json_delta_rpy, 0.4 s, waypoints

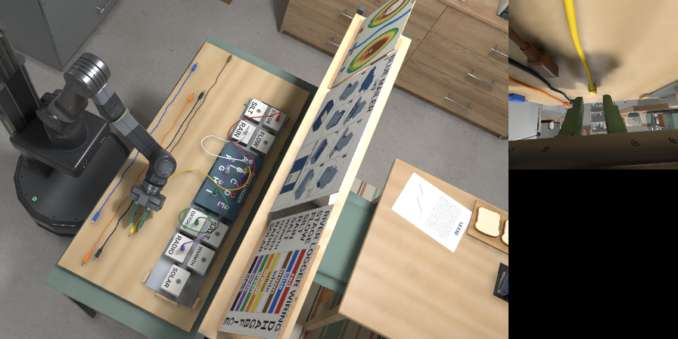R 518 -248 48, -2 -82 -58, 100 -2 -1, 26. Base. Camera 859 -644 1667, -4 43 -90, 90 41 16

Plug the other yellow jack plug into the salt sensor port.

{"arm": {"position": {"x": -0.3, "y": -9.7, "z": -11.9}, "rotation": {"roll": 0.0, "pitch": -0.2, "yaw": 0.1}}, "base": {"forward": -0.1, "left": 0.0, "turn_left": 0.0}}
